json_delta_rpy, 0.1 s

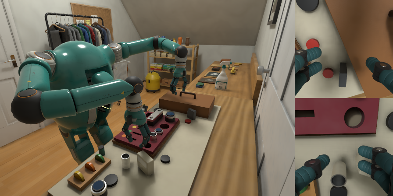R 456 -156 99, 0 1 -100, 100 3 0, 40, tips 0 -29 146, 12 28 147, -12 28 147. L 458 330 165, 0 0 -100, 42 91 0, 62, tips 0 40 145, 12 -39 147, -12 -39 147. Base. Camera 775 -607 508, -47 80 -37, 87 50 -2

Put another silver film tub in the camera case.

{"right": {"position": {"x": -3.0, "y": -17.2, "z": 0.1}, "rotation": {"roll": -0.2, "pitch": 0.1, "yaw": -4.6}}, "left": {"grip": 0.50}}
